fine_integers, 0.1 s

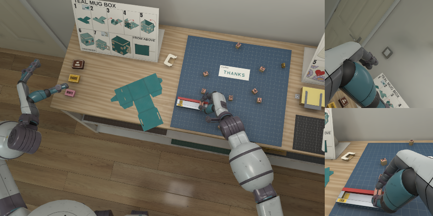R 705 -460 64, 18 55 -81, 95 -31 0, 6, tips 21 40 153, 24 76 155, 9 56 79. L 712 116 459, 75 -59 -30, -63 -78 -5, 119, tips 21 13 152, 30 -130 154, 6 -130 154. Base. Camera 303 -375 1483, 26 7 -96, 0 -100 -8
70456,-45957,6386,-21735,-15845,-6952,613,2130,3956,15303,2363,7632,15501,853,5585,7886,71195,11568,45889,21343,-7972,16029,11900,2134,1349,15194,2993,-12956,15361,579,-13007,15449,0,0,0

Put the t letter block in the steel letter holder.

70397,-46365,6085,-21733,-15846,-6944,0,2328,5351,14915,2563,6329,15102,849,5505,7943,71198,11547,45888,21342,-7978,16028,11900,2133,1348,15194,2993,-12955,15362,580,-13005,15450,5,-19,-1
